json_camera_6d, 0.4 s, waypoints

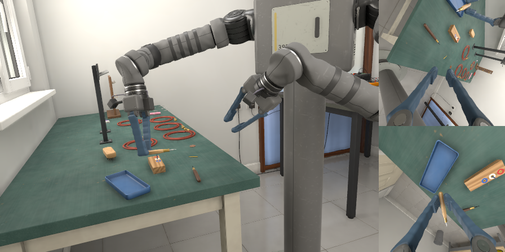R -131 73 837, 15 99 0, 27 -5 96, 10. L 133 -10 859, -45 57 69, -53 -79 31, 24. Camera 367, -8 -97 -24
{"right": {"position": [-0.131, 0.073, 0.837], "rotation": [-0.951, 0.142, 0.275, 0.271, -0.045, 0.962], "gripper": 0.010}, "left": {"position": [0.133, -0.010, 0.859], "rotation": [-0.721, 0.226, -0.655, -0.530, -0.789, 0.311], "gripper": 0.024}}

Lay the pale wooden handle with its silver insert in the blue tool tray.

{"right": {"position": [-0.194, 0.099, 0.856], "rotation": [-0.707, -0.073, 0.704, 0.703, -0.187, 0.686], "gripper": 0.000}, "left": {"position": [0.133, -0.010, 0.859], "rotation": [-0.721, 0.226, -0.655, -0.530, -0.789, 0.311], "gripper": 0.024}}
